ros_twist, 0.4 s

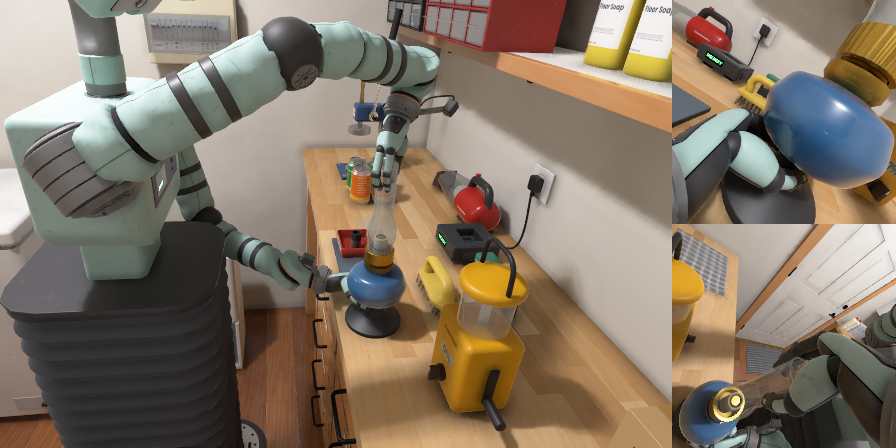R 481 -88 322, 0 -1 -100, -63 -78 1, 29, tips 12 18 104, 20 58 105, 6 60 105. L 480 -83 44, 50 -85 -17, -86 -50 0, 31, tips 13 -16 104, 17 -58 105, 4 -62 105. Base. Camera 283 -778 622, 13 87 -48, 99 -13 4

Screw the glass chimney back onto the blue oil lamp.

right_twist: {linear: {x: -0.002, y: 0.002, z: -0.001}, angular: {x: 0.01, y: -0.02, z: -1.78}}
right_gripper: {position: 0.014}
right_thumb: {thumb_x: 0.000, thumb_y: 0.000, thumb_z: 0.000}
right_index: {index_x: 0.000, index_y: 0.000, index_z: 0.000}
right_middle: {middle_x: 0.000, middle_y: 0.000, middle_z: 0.000}
left_twist: {linear: {x: -0.001, y: -0.001, z: 0.000}, angular: {x: 0.00, y: 0.00, z: 0.00}}
left_gripper: {position: 0.016}
left_thumb: {thumb_x: -0.002, thumb_y: 0.001, thumb_z: 0.001}
left_index: {index_x: 0.000, index_y: -0.003, index_z: 0.001}
left_middle: {middle_x: 0.000, middle_y: 0.000, middle_z: 0.000}
cmd_vel: {linear: {x: 0.000, y: 0.000}, angular: {z: 0.000}}
